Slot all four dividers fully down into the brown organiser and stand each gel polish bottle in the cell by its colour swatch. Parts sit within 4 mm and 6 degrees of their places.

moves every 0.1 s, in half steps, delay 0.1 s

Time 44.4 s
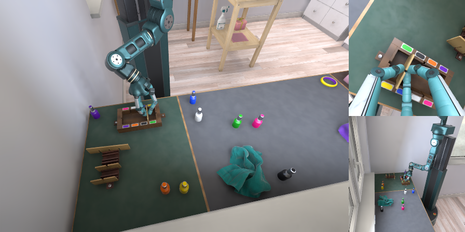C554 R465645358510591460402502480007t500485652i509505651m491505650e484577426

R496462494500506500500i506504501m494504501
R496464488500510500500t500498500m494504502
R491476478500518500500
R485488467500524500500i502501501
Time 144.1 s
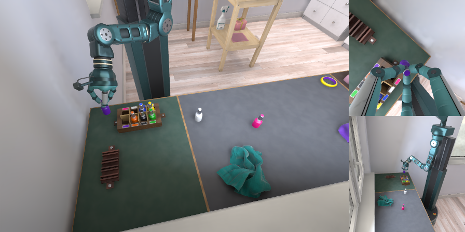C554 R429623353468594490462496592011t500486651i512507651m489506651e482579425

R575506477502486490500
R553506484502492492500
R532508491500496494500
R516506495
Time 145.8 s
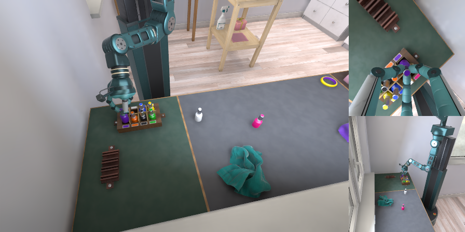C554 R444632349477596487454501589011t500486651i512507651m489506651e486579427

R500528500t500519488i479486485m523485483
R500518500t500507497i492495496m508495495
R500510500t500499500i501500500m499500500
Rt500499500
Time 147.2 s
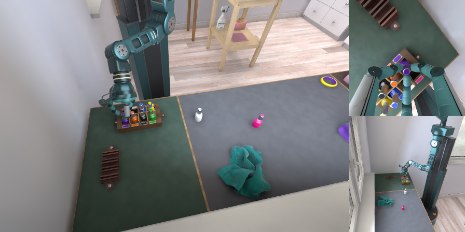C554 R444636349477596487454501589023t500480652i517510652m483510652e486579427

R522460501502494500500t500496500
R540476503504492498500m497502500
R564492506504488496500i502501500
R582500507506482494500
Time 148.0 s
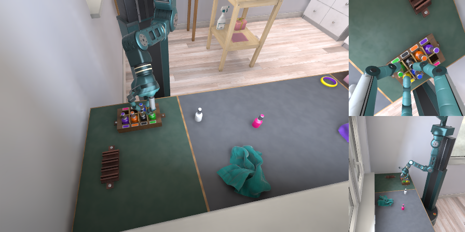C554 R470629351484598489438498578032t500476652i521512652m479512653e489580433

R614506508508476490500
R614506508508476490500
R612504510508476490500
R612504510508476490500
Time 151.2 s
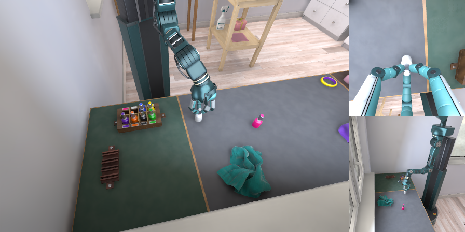C554 R525639356500600500412500548010t500486652i512507652m490506652e489580427

R500464500
R500442500
R500424500
R498418500
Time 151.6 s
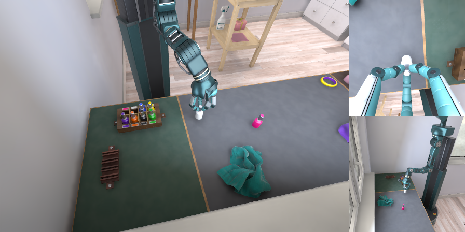C554 R525632356500600500412500548010t500486651i512507652m490506652e489580427

R492430500
R480448499502502500500
R460472501502504500500
R440488502500506500500
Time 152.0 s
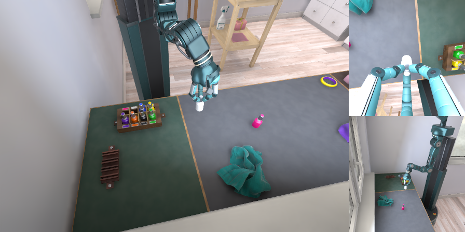C554 R523618356500600500412500548010t500486651i512507652m490506652e490579426

R418498505500506502500
R402498506500508502500
R390498506500510500500
R386500506500510500500
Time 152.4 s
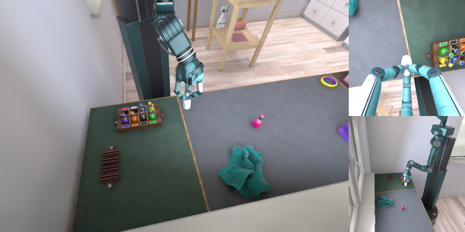C554 R508617357500600500415500552010t500486651i512507652m490506652e488580429

R384500506500510502500
R384500506502510502500
R384498504502510502500
R386498504500508502500
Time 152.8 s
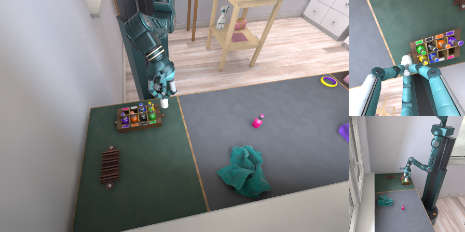C554 R484617358500600500419500558010t500486651i512507652m490506652e487580429

R392500506500508502500
R398500504500508502500
R416502505502508502500
R434510504502506502500
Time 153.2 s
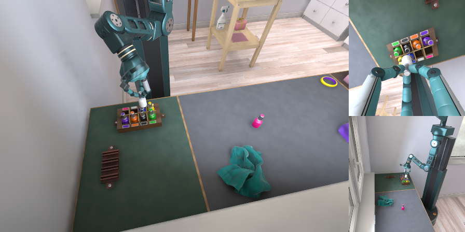C554 R462616359500600499422501563010t500486651i512507652m490506652e483579423

R460524503
R478536501500502502500
R492536500
R498530500
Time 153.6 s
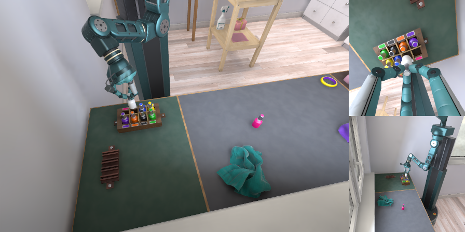C554 R452621360500600500424500565010t500486651i512507652m490506652e480579421

R500518500500500500500
hold
hold
hold
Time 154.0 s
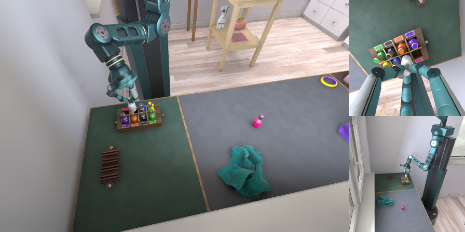C554 R451625360500600500424500565010t500486651i512507652m490506652e480579421

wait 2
R502504502
R502512502i470482475m530482474
R500520502
R500526502
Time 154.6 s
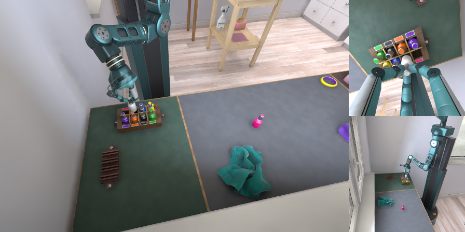C554 R452626360500600500424500566010t500486651i512507652m490506652e480579422

R500530500
R500532500
R500532500
R500532502i470481475m530481474
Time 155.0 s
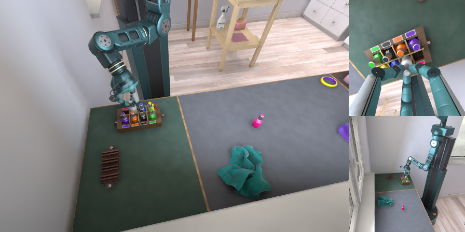C554 R451632360500600500424500565010t500486651i512507652m490506652e481579422

R500528500t500519489i477485482m524485482
R500518500t500507497i491495495m509495495
R500508500t500499500i501500500m499500500
Rt500499500
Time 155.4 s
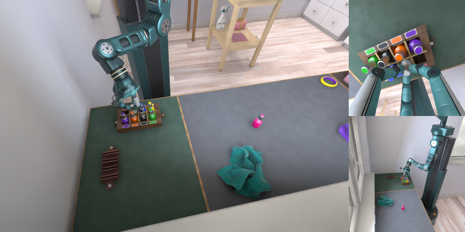C554 R451637360500600500424500565011t500486651i512507652m490506652e481579422

Rt500498500i501501500m499501500
Rt500498500i501501500m499501500
Rt500497499i503502499m497502499
hold
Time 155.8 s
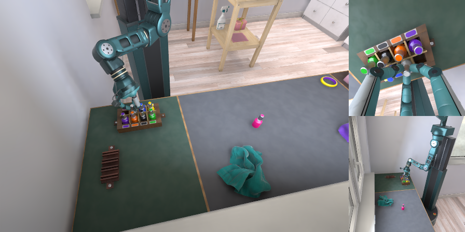C554 R451638360499600500424500565016t500483652i514508652m488507653e481579422

R500500500t500498500i502501500m496502500
Ri502501501m496502501
R500492500t500499501
R500484500
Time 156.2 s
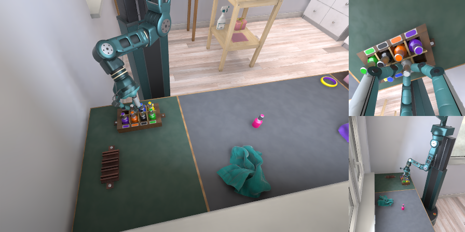C554 R451638360500600500424500565022t500480651i517510652m484509652e481579422

R504466500
R508454498t500497500i503502500m497502500
R522458497500498500500t500496500m496502500
R538474497500494500500i503502500
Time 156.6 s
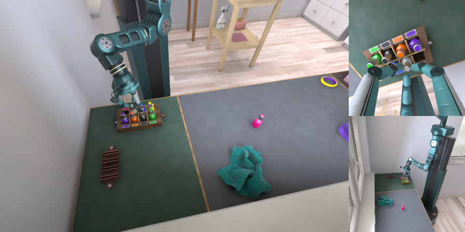C554 R452632360499600500424500565025t500479652i518510652m482510653e481579423

R560490496500492500500
R578498493500490500500
R596502489500488500500
R607502488500486500500
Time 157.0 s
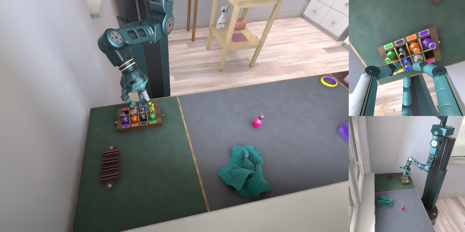C554 R463629359499600500421499562032t500476652i521512652m479512653e485579426

R612504490500484498500
R612504490500484498500
R614504490500484498500
R615502488500486498500
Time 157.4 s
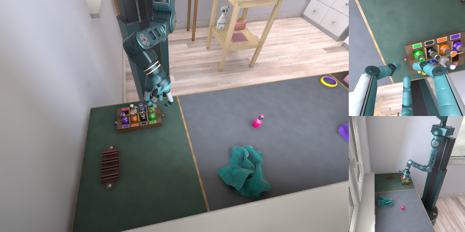C554 R486629357499600500415499553032t500476652i521512652m479512653e488580430

R615504488500486498500
R613504488498484498500
R615504488498484498500
R613502488500486498500
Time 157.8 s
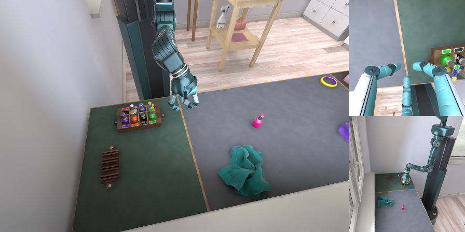C554 R509630355499600500410499543032t500476652i521512652m479512653e488580428

R613502488500486498500
R613504488500484498500
R615504488500484498500
R615502488500486498500
